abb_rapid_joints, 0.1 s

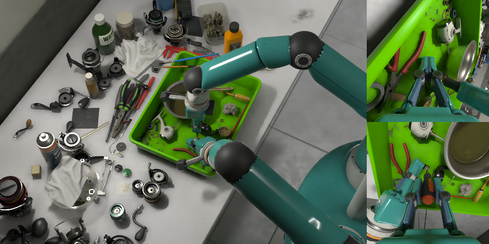R joints -19 55 76 -23 58 -163, 566 -41 98, 0 -1 -100, 28 -96 1, 21. L joints -15 58 116 10 -38 -131, 572 -12 24, 68 -31 -66, 50 -46 73, 0. Torso joints 491. Camera 132 734 1658, 26 -42 -87, -87 -49 -3
T_ROB_R: MoveAbsJ [-18.6,55.0,76.0,-23.3,57.8,-163.4], vmax, fine, tool0;
T_ROB_R: g_MoveTo 20.9;
T_ROB_L: MoveAbsJ [-15.1,58.1,116.2,10.5,-37.6,-130.6], vmax, fine, tool0;
T_ROB_L: g_MoveTo 0.0;
Set_torso [491.3];

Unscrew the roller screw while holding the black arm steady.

T_ROB_R: MoveAbsJ [-18.5,54.7,75.7,-22.3,58.4,-162.7], vmax, fine, tool0;
T_ROB_R: g_MoveTo 0.5;
T_ROB_L: MoveAbsJ [-15.0,58.7,115.9,10.9,-37.2,-131.0], vmax, fine, tool0;
